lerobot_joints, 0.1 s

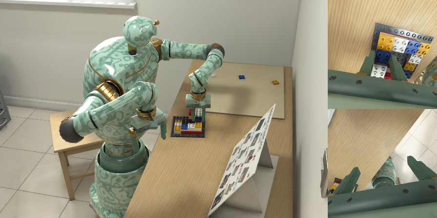R joints 152 79 -108 112 -130 148 -171, 404 -411 233, 0 0 -100, -55 -83 -1, 110. L joints 105 17 -88 109 -126 112 -15, 435 15 65, 0 0 -100, -95 -32 0, 34. Torso joints 206. Base. Camera 971 -1417 1144, -37 74 -56, 91 42 -5
{"right_j1.pos": 151.7, "right_j2.pos": 79.1, "right_j3.pos": -107.7, "right_j4.pos": 112.4, "right_j5.pos": -130.2, "right_j6.pos": 147.8, "right_j7.pos": -170.5, "right_grip.pos": 100, "left_j1.pos": 104.6, "left_j2.pos": 16.9, "left_j3.pos": -88.2, "left_j4.pos": 109.1, "left_j5.pos": -125.6, "left_j6.pos": 111.6, "left_j7.pos": -15.3, "left_grip.pos": 31, "t1.pos": 205.5, "forward.pos": 0.0, "left.pos": 0.0, "turn_left.pos": 0.0}

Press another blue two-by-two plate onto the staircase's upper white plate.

{"right_j1.pos": 151.8, "right_j2.pos": 79.1, "right_j3.pos": -107.7, "right_j4.pos": 112.4, "right_j5.pos": -130.3, "right_j6.pos": 147.9, "right_j7.pos": -170.6, "right_grip.pos": 100, "left_j1.pos": 104.7, "left_j2.pos": 16.8, "left_j3.pos": -88.4, "left_j4.pos": 108.9, "left_j5.pos": -125.5, "left_j6.pos": 111.8, "left_j7.pos": -15.4, "left_grip.pos": 42, "t1.pos": 205.6, "forward.pos": 0.1, "left.pos": 0.1, "turn_left.pos": 0.0}
